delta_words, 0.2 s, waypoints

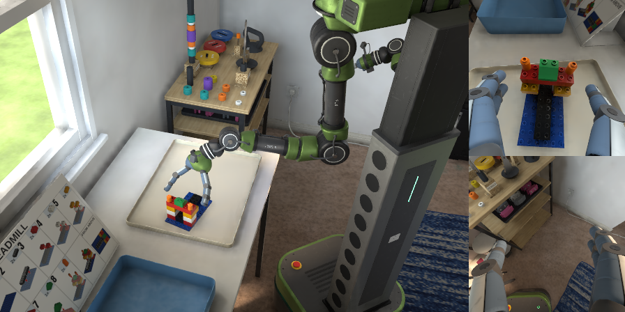R 553 969 1820, -33 69 65, 89 0 45, 126, tips 0 -75 146, 12 74 147, -12 74 147. L -121 1066 1102, -34 64 -69, -90 0 44, 126, tips 0 72 145, 12 -71 147, -12 -71 147. Base. Camera 1166, 2 63 78, 100 -4 0

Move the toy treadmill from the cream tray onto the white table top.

R right 0 L left 9 down 17 near 18 tipaway 0 close 1t500499500i500500501m500500500 B500500500
